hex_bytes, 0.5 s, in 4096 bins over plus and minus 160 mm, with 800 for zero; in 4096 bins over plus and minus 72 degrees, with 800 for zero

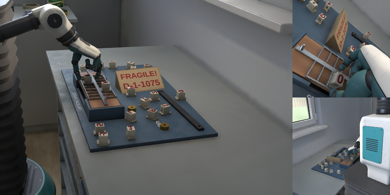R -168 467 1196, 0 100 0, 95 0 30, 27, tips 15 17 124, 15 75 125, 7 44 65, -10 42 59, -22 41 53. Base. Camera 548, 2 41 91, 100 -5 0

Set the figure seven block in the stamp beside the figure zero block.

7568DD6937FF8018C4B608008008007FF7EC8017FD8038418037FA82C7FA7F982C800800800
